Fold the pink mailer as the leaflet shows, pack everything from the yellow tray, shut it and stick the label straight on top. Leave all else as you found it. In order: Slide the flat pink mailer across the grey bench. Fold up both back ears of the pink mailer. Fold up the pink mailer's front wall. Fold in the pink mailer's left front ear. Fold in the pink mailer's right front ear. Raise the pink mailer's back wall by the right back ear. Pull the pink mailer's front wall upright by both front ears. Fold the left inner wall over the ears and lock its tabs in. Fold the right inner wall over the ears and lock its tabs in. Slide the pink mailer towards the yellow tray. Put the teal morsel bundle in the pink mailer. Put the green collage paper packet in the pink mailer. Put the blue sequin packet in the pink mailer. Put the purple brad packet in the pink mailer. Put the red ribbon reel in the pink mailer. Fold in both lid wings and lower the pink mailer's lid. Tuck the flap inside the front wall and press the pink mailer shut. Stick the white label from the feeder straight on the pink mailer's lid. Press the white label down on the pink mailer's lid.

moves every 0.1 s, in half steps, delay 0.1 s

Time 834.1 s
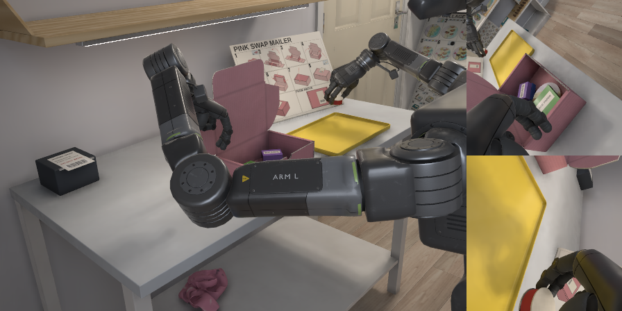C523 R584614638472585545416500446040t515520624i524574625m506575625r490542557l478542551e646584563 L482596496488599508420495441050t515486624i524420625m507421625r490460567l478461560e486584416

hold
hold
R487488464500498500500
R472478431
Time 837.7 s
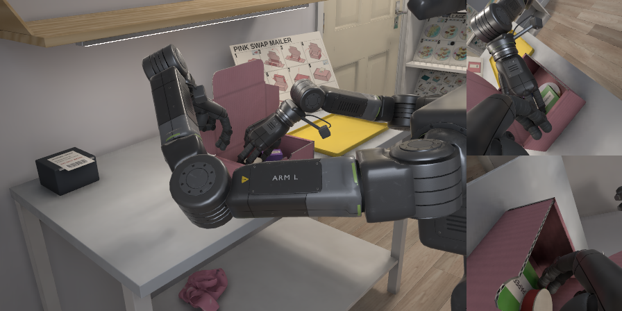C523 R508624534463584539427500431060t515509624i523585625m506584626r490540559l478540554e614602553 L482597495488599508420495441050t515486624i524420625m507421625r490460567l478461560e486584416

Ri501508500r500500503l500501504
Ri501504500r500500502l501499504
Ri501499500r500500502l501499504
Ri501497500r500500502
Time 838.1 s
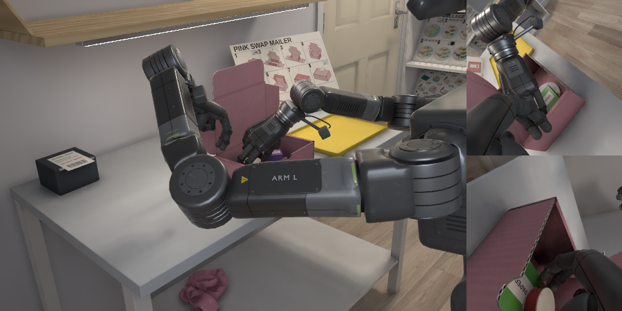C523 R508625534463585539427500431064t515509624i524590625m506585626r490540564l479539559e614602553 L482597495488599508420495441050t515486624i524420625m507421625r490460567l478461560e486584416

Ri500495500r500500502
Ri500495500r500500502
Ri500496500
Ri500497500
Ri500497500
Ri500497500
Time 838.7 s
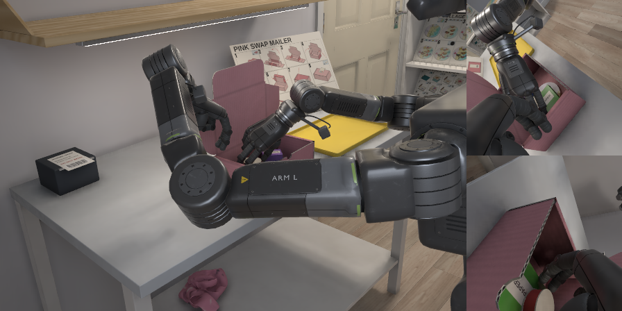C523 R508625534464585539427500431062t515509624i524586625m506585626r490540566l479539559e614602553 L482597495488599508420495441050t515486624i524420625m507421625r490460567l478461560e486584416

R506498504i500497500
hold
hold
hold
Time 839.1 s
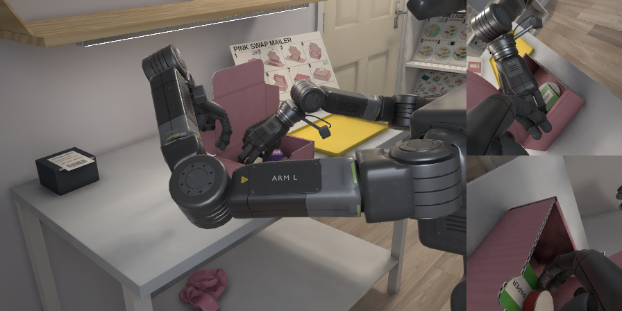C523 R509624535464585539427500431061t515509624i524584625m506585626r490540566l479539559e615602553 L482597495488599508420495441050t515486624i524420625m507421625r490460567l478461560e486584416

hold
R502474500 L484498503500480486500t500495500i500506500m500505500
R502446500 L468498505499460472500i500510500m500510500
R500414498i499500500 L458496505499448462500t500495500i500505500m500505500
